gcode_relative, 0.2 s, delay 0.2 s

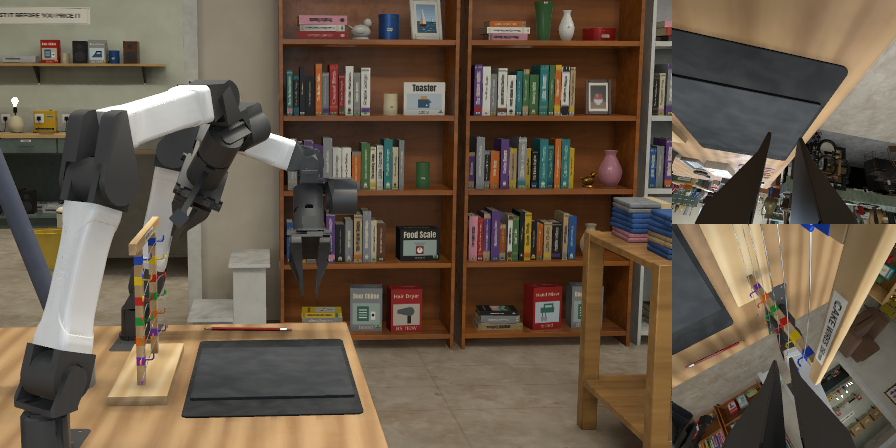R 183 50 1067, -43 56 -71, -89 -16 42, 11. L 393 264 920, 4 -57 -82, 100 7 0, 24. Camera 431 -1500 1303, 1 99 -14, 100 -1 0

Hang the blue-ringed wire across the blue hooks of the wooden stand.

T1 G91 G1 X19.6 Y-19.2 Z-2.7 A1.7 B-7.8 C-2.3 S11.0
